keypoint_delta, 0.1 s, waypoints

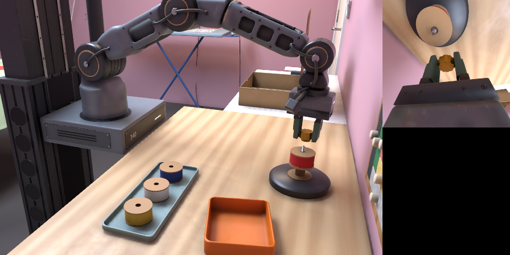R 280 319 767, -1 100 1, -86 -1 50, 32. Base. Camera 426, 0 37 93, 100 0 0

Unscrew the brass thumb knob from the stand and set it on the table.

R510520530477500490523500510 B500500500
